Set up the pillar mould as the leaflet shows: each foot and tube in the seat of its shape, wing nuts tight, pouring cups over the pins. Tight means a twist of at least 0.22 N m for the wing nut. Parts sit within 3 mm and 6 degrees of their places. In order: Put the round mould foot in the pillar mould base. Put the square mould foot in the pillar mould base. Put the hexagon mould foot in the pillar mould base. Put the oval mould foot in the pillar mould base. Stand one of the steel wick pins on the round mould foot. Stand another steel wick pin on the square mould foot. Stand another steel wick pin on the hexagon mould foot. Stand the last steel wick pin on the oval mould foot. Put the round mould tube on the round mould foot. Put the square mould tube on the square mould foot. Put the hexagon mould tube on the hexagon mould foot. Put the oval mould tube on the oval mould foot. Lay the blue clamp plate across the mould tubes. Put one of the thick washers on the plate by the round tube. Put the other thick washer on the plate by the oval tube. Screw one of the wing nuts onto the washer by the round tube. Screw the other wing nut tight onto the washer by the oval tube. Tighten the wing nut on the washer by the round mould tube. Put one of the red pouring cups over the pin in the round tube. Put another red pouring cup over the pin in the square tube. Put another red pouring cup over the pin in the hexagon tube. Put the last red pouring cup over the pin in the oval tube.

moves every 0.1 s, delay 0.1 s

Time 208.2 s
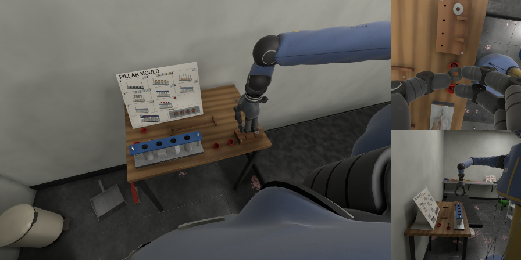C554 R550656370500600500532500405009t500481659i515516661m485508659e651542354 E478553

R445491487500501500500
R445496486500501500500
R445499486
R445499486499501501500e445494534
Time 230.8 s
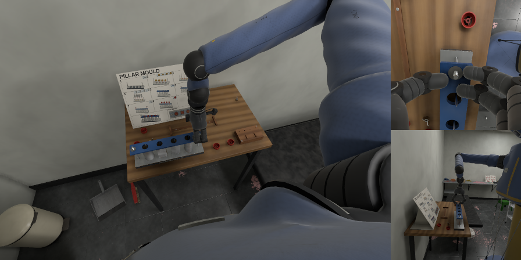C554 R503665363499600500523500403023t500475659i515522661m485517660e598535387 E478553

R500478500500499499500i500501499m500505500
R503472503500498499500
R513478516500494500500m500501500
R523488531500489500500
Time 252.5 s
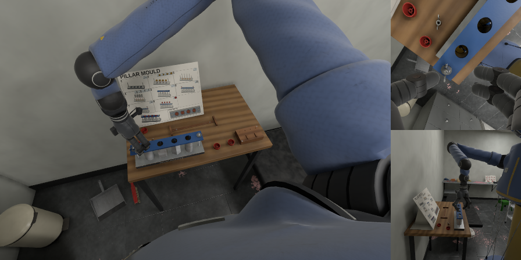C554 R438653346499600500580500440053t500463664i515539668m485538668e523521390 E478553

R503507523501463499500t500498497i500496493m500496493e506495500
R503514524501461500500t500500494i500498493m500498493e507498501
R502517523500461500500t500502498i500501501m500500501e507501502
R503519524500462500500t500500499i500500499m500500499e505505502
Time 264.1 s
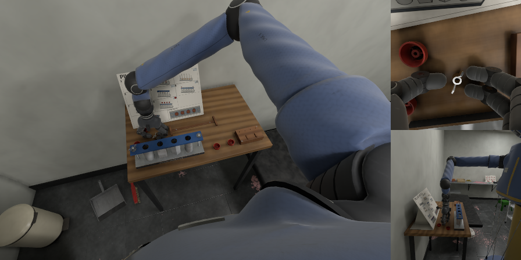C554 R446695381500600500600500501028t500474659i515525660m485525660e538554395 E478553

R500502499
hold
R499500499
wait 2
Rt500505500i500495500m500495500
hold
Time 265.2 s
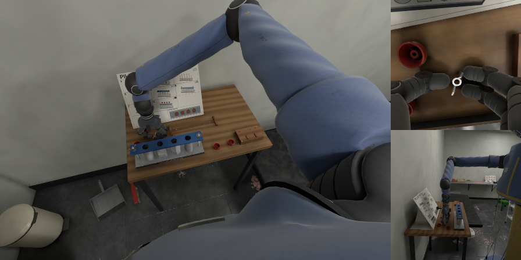C554 R446696381500600500600500501016t500480659i515518660m485519660e538555395 E478553

Rt500503500i500495500m500496500
Rt500504500i500495500m500496500
Rt500504500i500495500m500496500
R499500499t500504500i500495500m500496500
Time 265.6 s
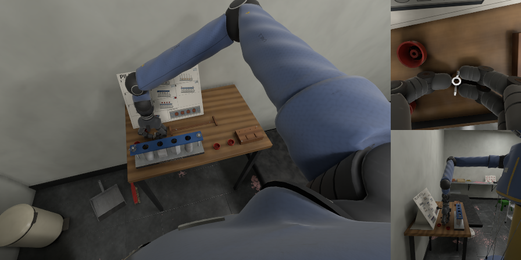C554 R446696381500600500600500501008t500483659i515512660m485514660e538555395 E478553

Rt500499500i500499500m500501500
R500500499t500501498i500499499m500499499
R500500499t500503497i500498498m500498498
Rt500504497m500497498
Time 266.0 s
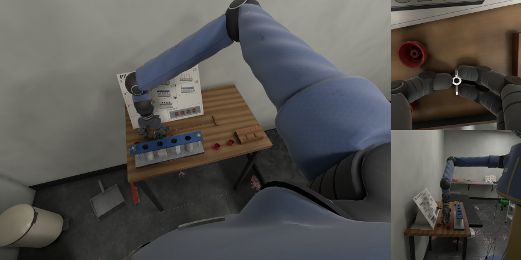C554 R446696381500600500600500501006t500484658i515511660m485514659e538555396 E478553

Rt500504498i500498499m500497499
Ri500497499
Rt500504499
Rm500497499
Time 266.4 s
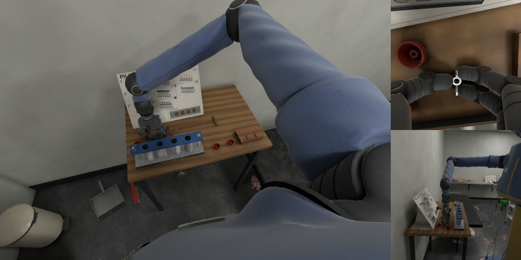C554 R446696381500600500600500501005t500484658i515511659m485513659e538555395 E478553

hold
R499496499
R500493499
R500485498
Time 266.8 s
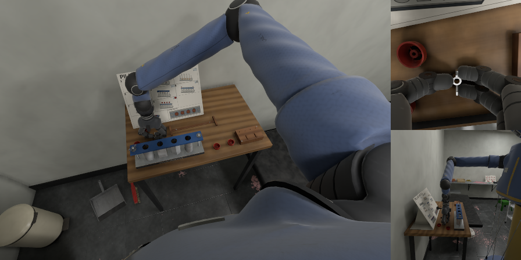C554 R446695381500600500600500501005t500485658i515511660m485513659e538554395 E478553

R501476498
R505467497500497500500
R511460496500494499500
R519457494500490499500
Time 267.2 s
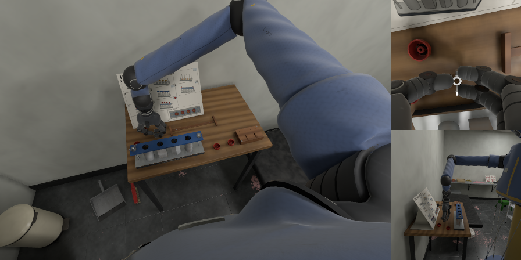C554 R448684381500600500600500504005t500485658i515511660m485513659e543546396 E478553

R528459491500485500500
R538467490500480499500e538471499
R544475489500477499500e540475497
R546482488500475499500e541481495
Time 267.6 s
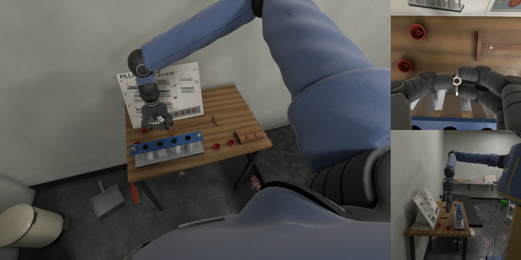C554 R461669377499600501596500529005t500485658i515511660m485513659e558533395 E478553

R548486487499474499500e545485494
R549487487499474499500
R548487487500474499500
R548488487500474498500
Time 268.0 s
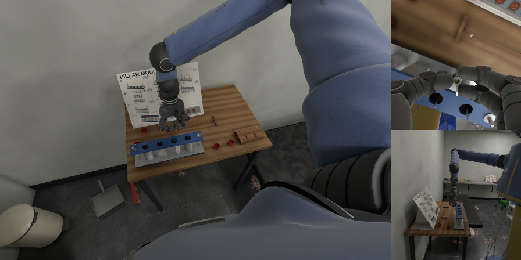C554 R482662372499600501578500563005t500485658i515511660m485513659e578526392 E478553

R546487488500475498500
R541489489499478499500
R534491490499482499500e538494487
R524493493500487499500
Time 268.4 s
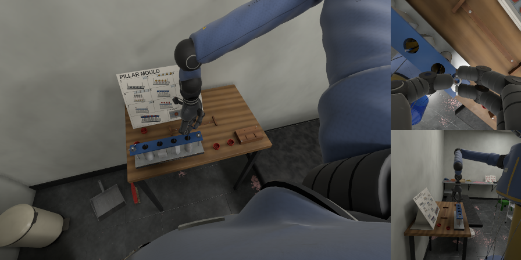C554 R499658368499600500554500584005t500485658i515511660m485513659e593524387 E478553

R514495496500492499500
R507497497500496499500
R502498498500498499500
hold
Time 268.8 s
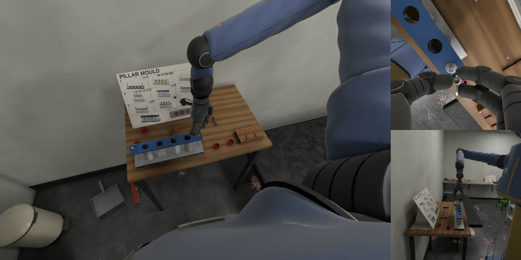C554 R506656366500600500541500591005t500485658i515511660m485513659e600522384 E478553

hold
hold
R498500496
R496501493
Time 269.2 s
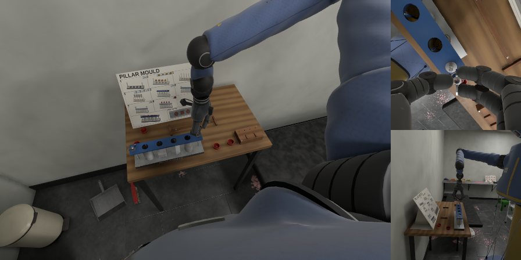C554 R506656366500600500541500591005t500485658i515511660m485513659e600522385 E478553

R495501493
R496501494499500500500
R498501496
R499502498500500501500
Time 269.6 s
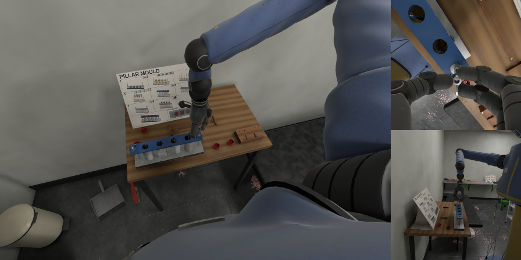C554 R505657364500600499541501591005t500485658i515511660m485513659e598523385 E478553

R499505499
R500507499
R500507498
R499505498
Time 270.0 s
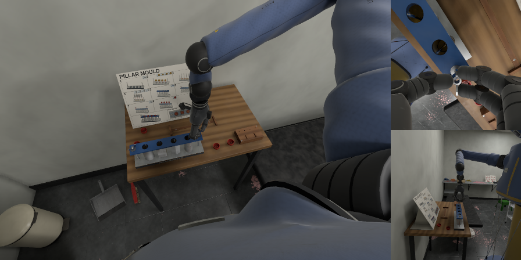C554 R505660364499600499541501591005t500485658i515511660m485513659e598525386 E478553

R499503499
R499502499
R500503499
R500503499i500496498m500496499
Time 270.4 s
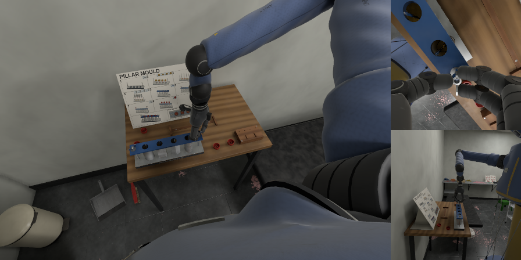C554 R505662364499600500541501591005t500485658i515511660m485513659e598527386 E478553

R499504498
R499504498
R499504498
R499503498
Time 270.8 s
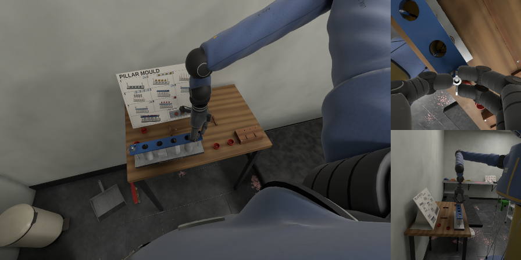C554 R505664364499600500541501591005t500485658i515511660m485513660e597528387 E478553

Re500500500
R500500499
hold
hold
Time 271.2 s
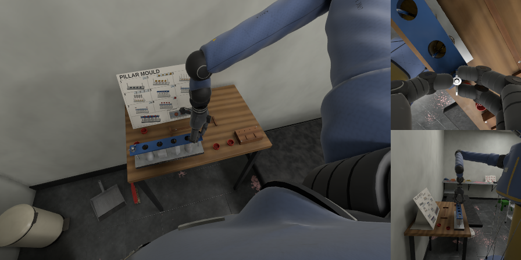C554 R505666364499600499541501591005t500485658i515511660m485513660e597529387 E478553

R499498498t500503499m500497499
R499496499t500501500i500499500m500499500
R500492500t500499500i500501500m500501500
R501489502t500498500i500502500m500502500
R503489506t500497499i500504499m500504499
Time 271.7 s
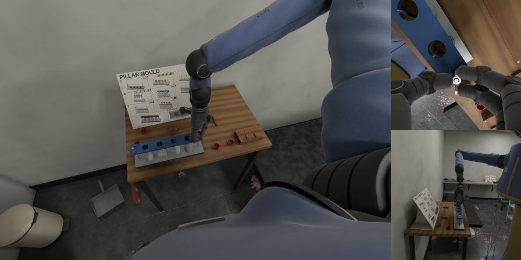C554 R505664364499600500541501591006t500484659i515511660m485513660e598527386 E478553

R504491510t500496500i500505500m500505500
R503492513500500499500t500488501i500514500m500512500
R501494513t500482502i500521501m500519501
R497497512501500499500t500481509i500526514m500525514
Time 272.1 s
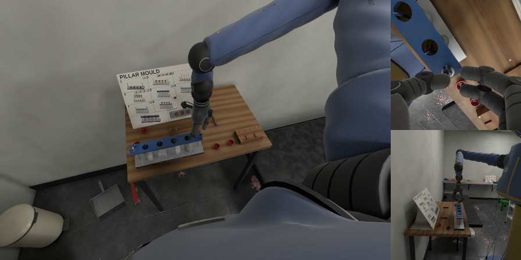C554 R506661369500600499541501591023t500475659i515520660m485521660e600525385 E478553

R493498511t500480517i500524518m500523518
R492499514501499500500t500484516
R492502519t500484513m500506506e498500500
R495508522502501500500t500486508
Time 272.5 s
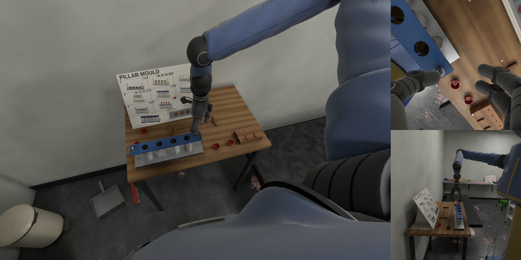C554 R506659374500600499539501592063t500462669i515547676m485547676e600525386 E478553

R499510521503502500500t500491505
R504511515504503499500t500497501
R513506503503502498500
R517497492t500501499
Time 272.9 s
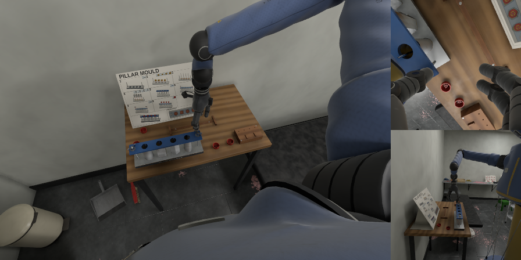C554 R509660381501600498537501593076t500450676i515548678m485548678e604524383 E478553

R517495484502500500500
R510497482t500500501
R501500482500499500500
R492501483t500497501
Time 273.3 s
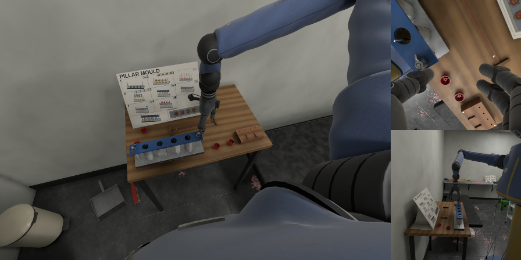C554 R514659376500600500537500593072t500453676i515548678m485548678e608525382 E478553

R485500486500499500500e486499506
R481499491t500495500
R480498496500499500500
R482498504500499500500t500497500
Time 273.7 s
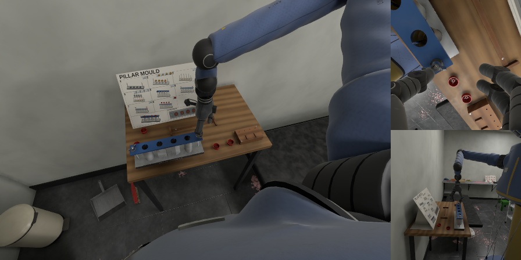C554 R509660371500600500535500594075t500450677i515548678m485548678e601525384 E478553

R486499512500499500500
R492499516
R498499517500499500500t500502500
R506498516501499500500t500503500
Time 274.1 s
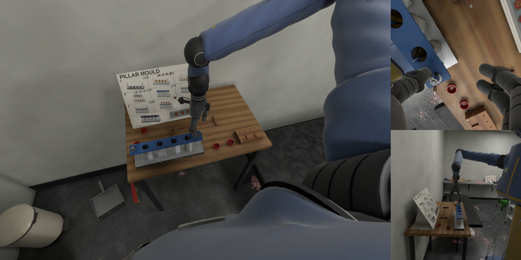C554 R504660376501600499534500594079t500446677i515548678m485548678e598525386 E478553

R512498512501499500500t500504500e516500494
R516499506t500505500e518500493
R517499499500499500500t500506500
R516499491500498500500
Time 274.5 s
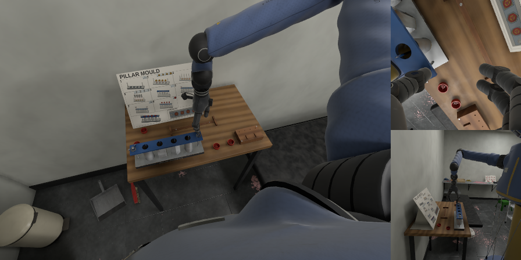C554 R509660381501600500533500594077t500449677i515548678m485548678e605524383 E478553

R513499485t500503500
R506499481501498500500
R498499479t500498500
R490499482500498499500t500496500
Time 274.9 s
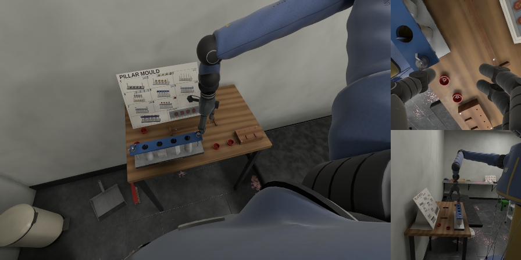C554 R513660375500600501531500595070t500456676i515548678m485548678e607525382 E478553

R484499486t500495500
R480499493500499500500t500494500e482498507
R479499500500499500500t500494500
R482499508500499500500
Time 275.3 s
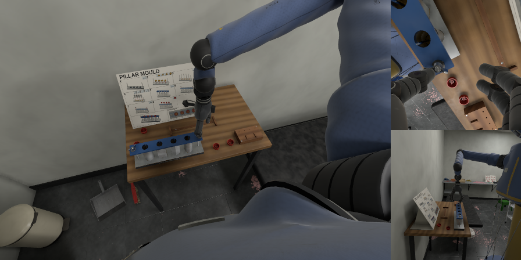C554 R507660371501600500528499596075t500451676i515548678m485548678e599524385 E478553

R487499513
R495498517500499501500
R502498517
R509498514500499500500t500503501
